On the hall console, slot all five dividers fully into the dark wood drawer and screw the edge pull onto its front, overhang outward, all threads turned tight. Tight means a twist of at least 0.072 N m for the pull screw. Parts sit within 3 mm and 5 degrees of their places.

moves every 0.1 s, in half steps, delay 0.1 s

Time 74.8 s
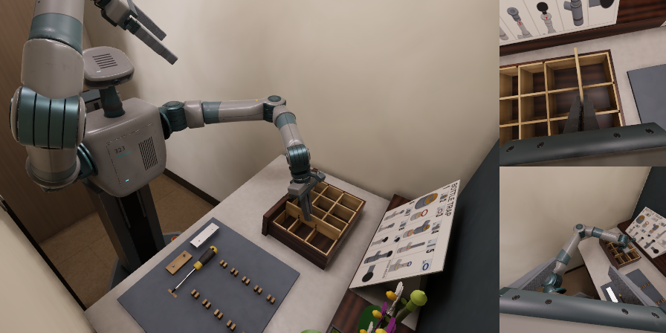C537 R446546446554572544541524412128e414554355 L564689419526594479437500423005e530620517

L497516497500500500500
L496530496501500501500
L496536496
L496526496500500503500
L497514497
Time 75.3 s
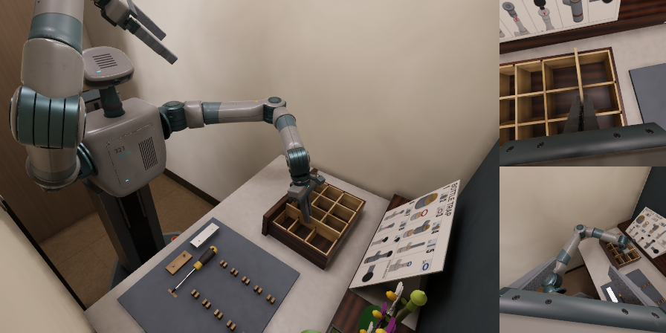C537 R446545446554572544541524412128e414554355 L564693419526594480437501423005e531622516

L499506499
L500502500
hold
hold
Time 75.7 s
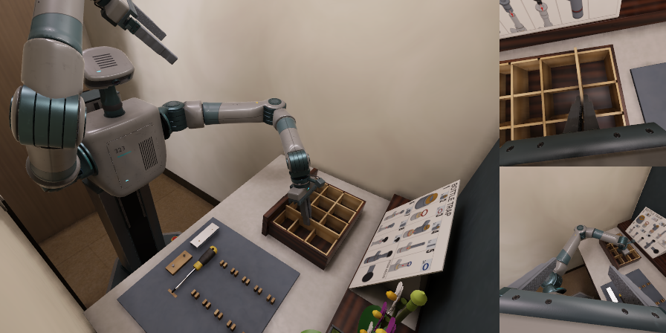C537 R446545446554572544541524412128e414554355 L564695419525595479437500423005e531623516

L497500497500500497500
L496500496
L496502496
L496506496499500499500
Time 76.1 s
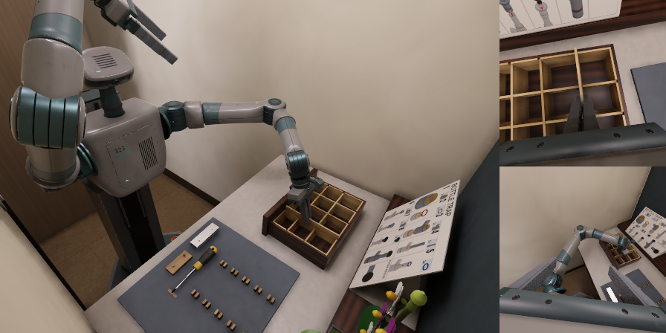C537 R446545446554572544541524412128e414554355 L564696419526594479437500423005e531623516

L497510497
L497518497
L499524499
L497526497
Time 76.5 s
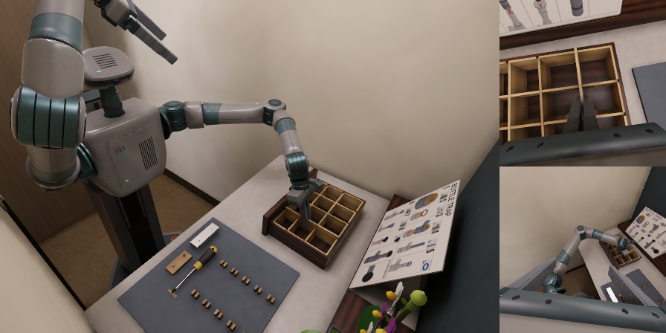C537 R446545446554572544541524412128e414554355 L564698419526594479437500423005e531624516

L497524497e499508496
L497518497
L497514497
hold
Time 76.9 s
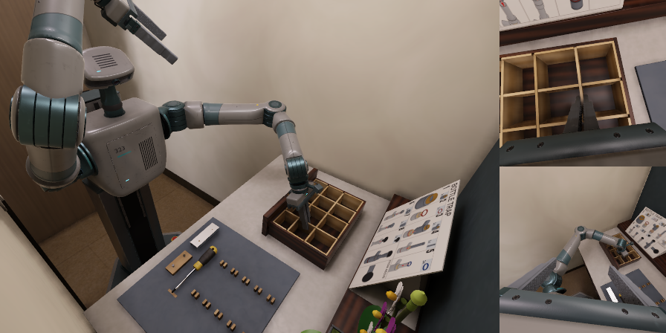C537 R446545446554572544541524412128e414554355 L564702419526594479437500423005e531626516

hold
hold
L497498500500500500500
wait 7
L497496500500500500517
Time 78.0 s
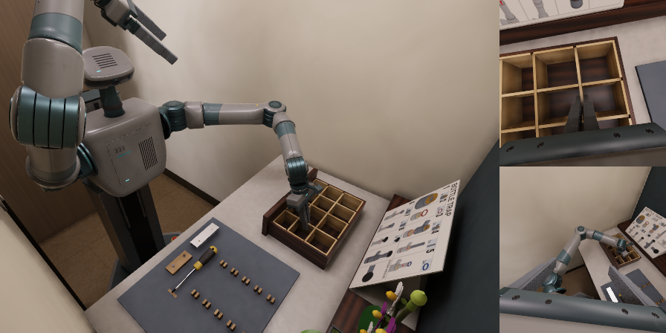C537 R446545446554572544541524412128e414554355 L564703419525594479437500423005e531626516

L497498500
hold
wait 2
L497490500
L499478499499500499500
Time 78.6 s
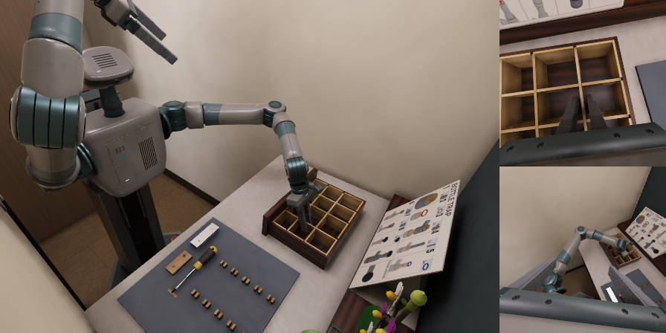C537 R446545446554572544541524412128e414554355 L564703419525594479437500423022e531626516

L497450497
L497418497499502499506
L483394497500506500500
L463388497501512499522
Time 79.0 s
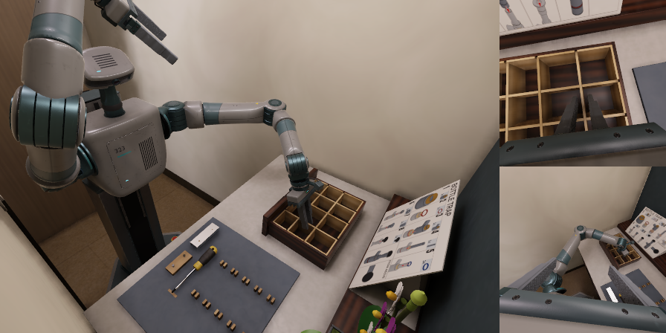C537 R446546446554572544541524412128e414554355 L564697419526594478437500423028e530624517

L427406493503528500500
L390436487503548500505e496466513
L357468485503564503500
L339486483503572503500
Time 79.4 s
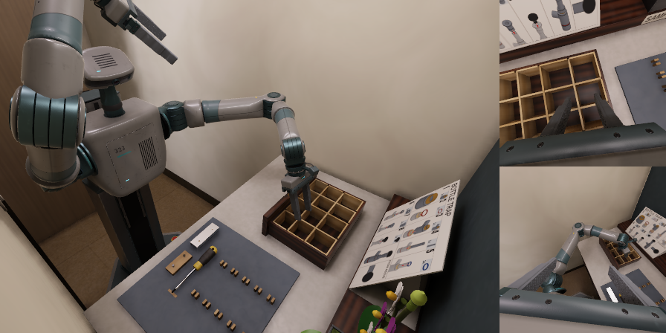C537 R446546446554572544541524412128e414554355 L555681418523594476427500432055e530617519

L331494483503574503500
L328498483501574501500
L326500485501576501500e502498476
L326502485503576503500e503496463
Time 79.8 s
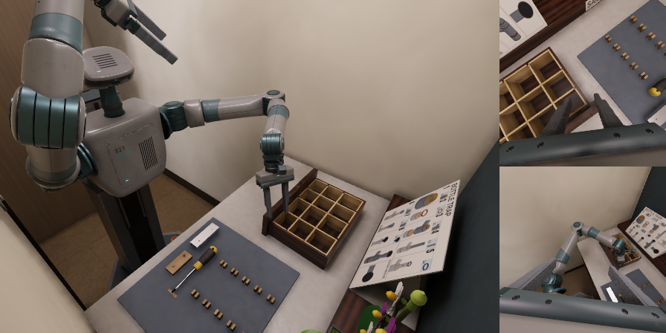C537 R446545446554572544541524412128e414554355 L529680415512595470406501466056e530615520

L326504485504576501500
L325508486504574501500
L326514488504574501500
L329520488501574501500e503510417
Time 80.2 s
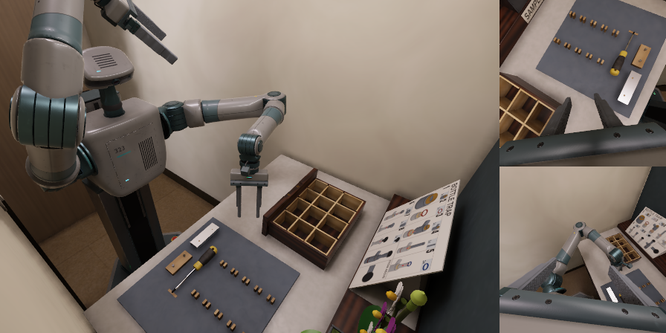C537 R446545446554572544541524412128e414554355 L502680413499595470400501507056e530615513

L336528489501574501500e500514408
L349538491501572501500e497518405
L377552494503558500500e497532414
L412566496501538501500
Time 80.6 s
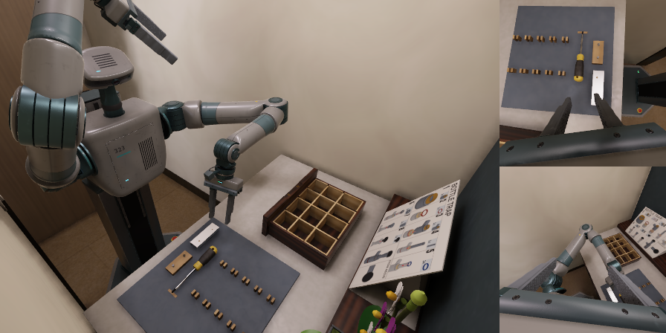C537 R446546446554572544541524412128e414554355 L476685411488596474411501546056e531616499

L446570499
L473564501
L489544500
L496524501500500500500
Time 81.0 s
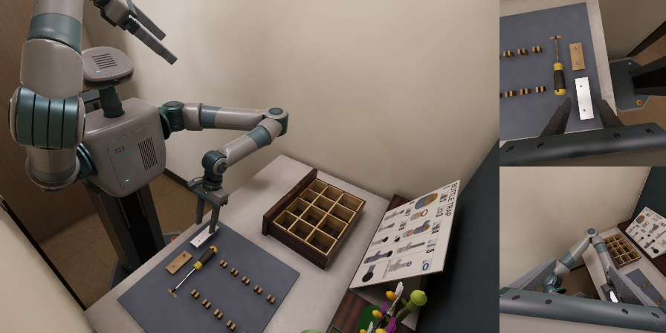C537 R446545446554572544541524412128e414554355 L465695410483596477420500560056e530623490

hold
hold
hold
hold
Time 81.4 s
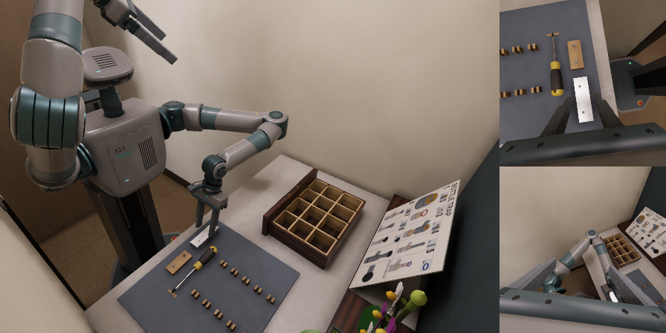C537 R446545446554572544541524412128e414554355 L464699410483596477420500560056e530626489

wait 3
L500500500
hold
hold
L499498501
hold
hold
L497514500
L497528500
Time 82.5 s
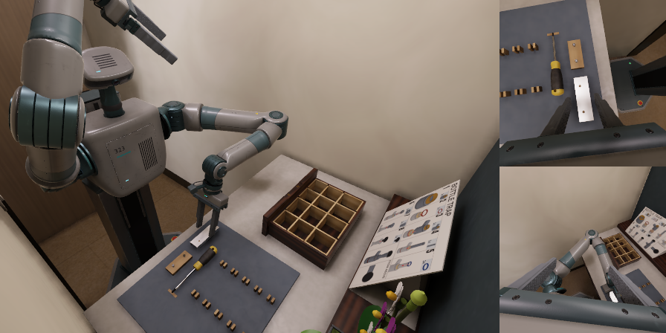C537 R446545446554572544541524412128e414554355 L465699410483596477420500560056e530626490

L497542500
L497542500
L499532501
L499518501500500500460
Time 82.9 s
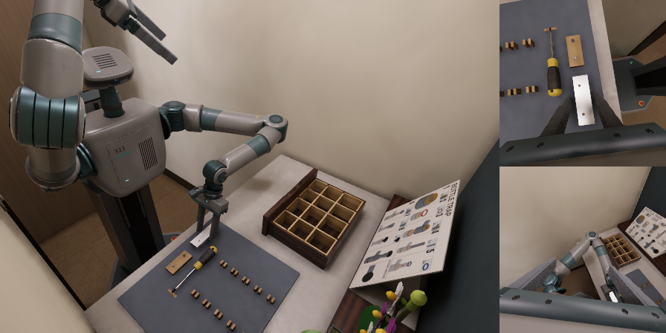C537 R446545446554572544541524412128e414554355 L465705410483596477420500560056e530630490

L499506501500500500460
L497500500500500500460
L497500500500500500490
L497498500500500500490
L497486500500500500490e501486501
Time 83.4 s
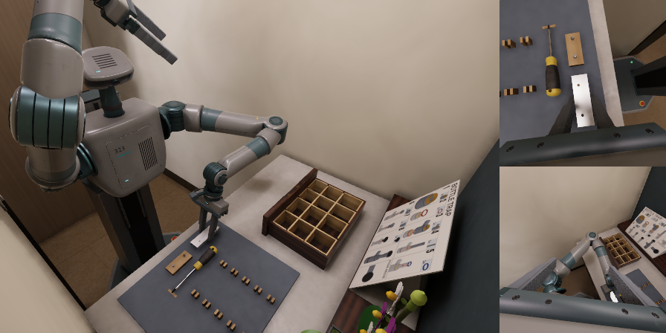C537 R446545446554572544541524412128e414554355 L465706410483596477420500560038e530632490

L497470500e500472497
L497442500
L499416501
L503390503
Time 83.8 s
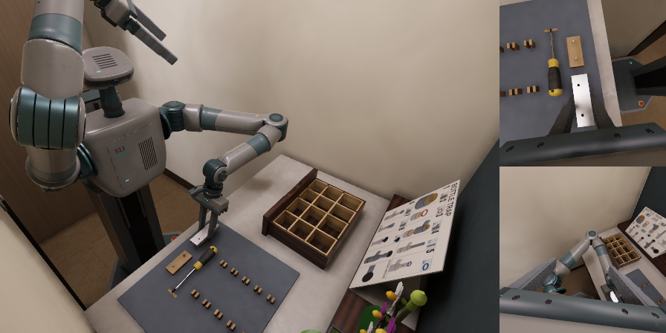C537 R446546446554572544541524412128e414554355 L464701410483596477420500560038e530629490

L511378509
L538384522
L569402536501500499500e503440586
L602430554501502499500
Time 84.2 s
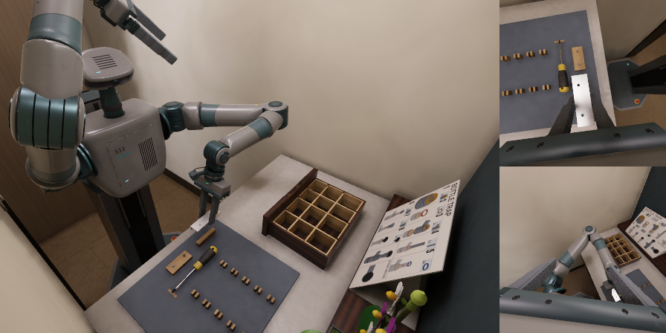C537 R446545446554572544541524412128e414554355 L468683412483596477420500560038e530617493

L624456564
L636478571501502499500
L640492576503502497500
L640498576e486516612
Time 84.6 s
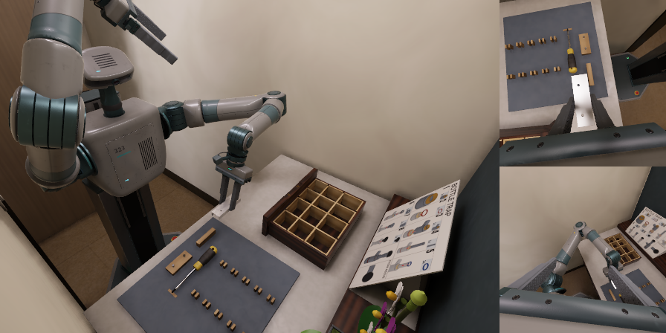C537 R446546446554572544541524412128e414554355 L488676422483596478421500561038e530613513

L642498574503502497500e483514600
L642498574503502497500e482514587
L642498574503502497500e482512573
L642498574503502497500e484512561
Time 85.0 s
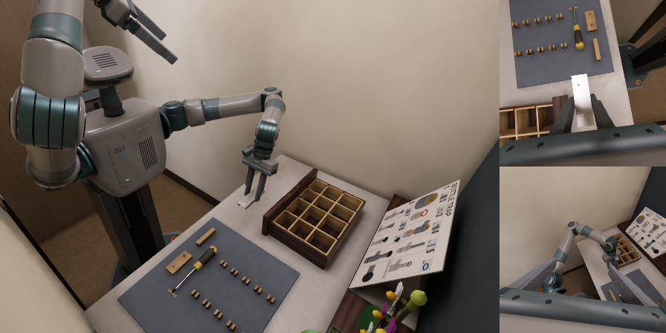C537 R446546446554572544541524412128e414554355 L511676434483596479422500562038e527616531

L642498574503502497500e485510551
L642498574e488506537
L640500573504502496500
L631506568
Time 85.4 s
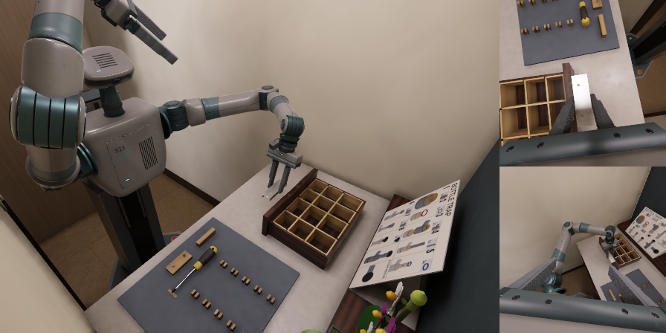C537 R446546446554572544541524412128e414554354 L535676446483597480422499563038e525618541

L615512558
L580522542
L545528523
L518522510
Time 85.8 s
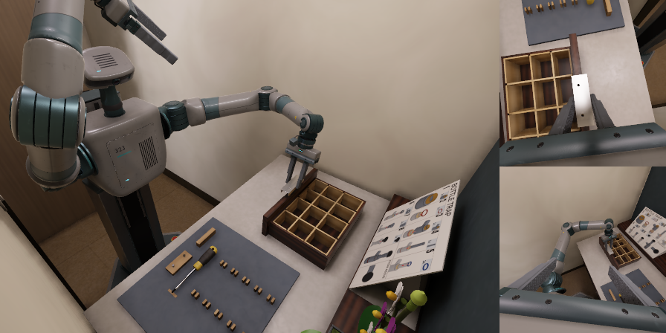C537 R446546446554572544541524412128e414554354 L552678456484597481423499564038e524619543

L504512501
hold
hold
hold
L497498500
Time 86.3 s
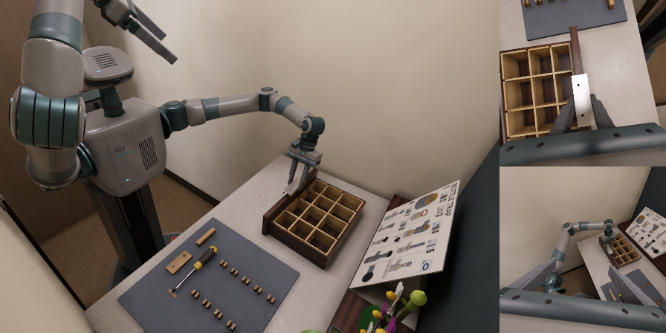C537 R446545446554572544541524412128e414554354 L554681456485597482423500564038e524621543

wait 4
L496496499
hold
hold
L497508500
L497522500
L497530503501500499500
L496528501
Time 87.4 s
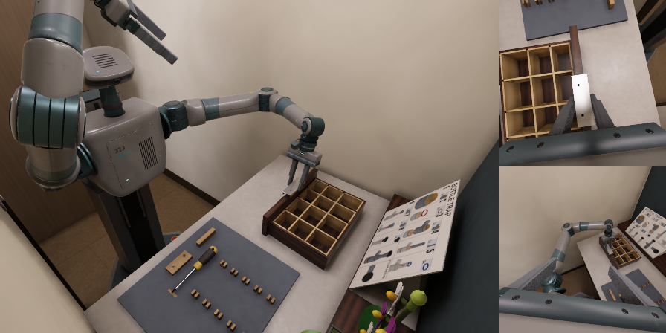C537 R446545446554572544541524412128e414554354 L554682456485597482423500564038e524621543

L491518503
L489510500
L487504498497500500500
L489500497496500501500
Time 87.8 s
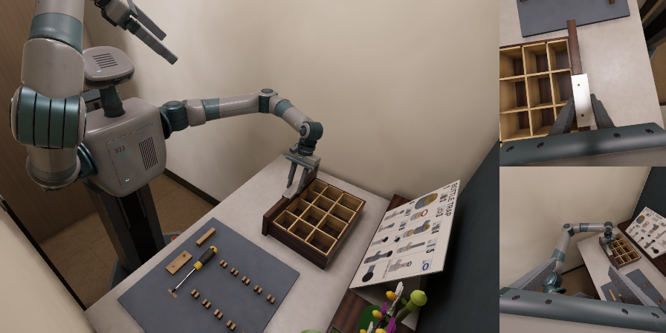C537 R446546446554572544541524412128e414554354 L553686457485597482423500563038e524623544

L492502497493500504500
L493502498494502506500
L496502499494502506500
hold
